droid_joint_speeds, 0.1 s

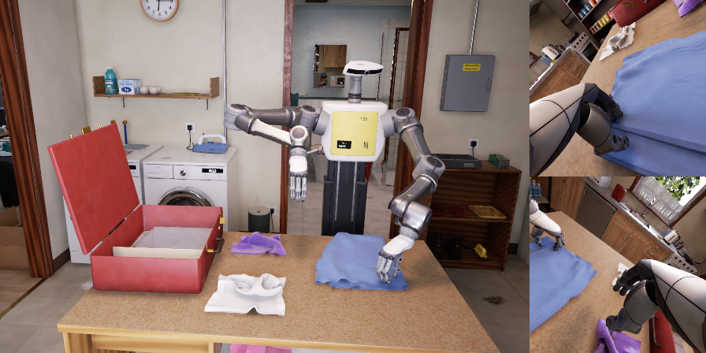R joints 73 74 -82 128 46 -67 85, 622 -250 241, 0 0 -100, 100 -3 0, 49, tips 13 18 134, 25 84 136, 7 84 135, -11 84 131. L joints 63 19 -58 47 78 -46 -26, 814 61 22, 3 2 -100, -57 82 0, 38, tips 14 -24 134, 25 -78 135, 6 -78 135, -11 -79 131. Torso joints 764. Base. Camera 2144 -264 729, -96 -8 -27, -9 100 1

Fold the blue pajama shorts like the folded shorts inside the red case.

[0.00, 0.00, 0.00, 0.00, 0.00, 0.00, 0.00, 0.52, 0.000, 0.000, 0.000, 0.000, 0.000, 0.000, 0.000, 0.000, 0.000, 0.000, 0.000, 0.000, 0.00, 0.00, 0.00, 0.00, 0.00, 0.00, 0.00, 0.66, 0.002, -0.021, 0.000, 0.000, 0.019, 0.000, 0.000, 0.026, -0.001, 0.001, 0.027, 0.000, 0.000, 0.000, 0.000, 0.00]
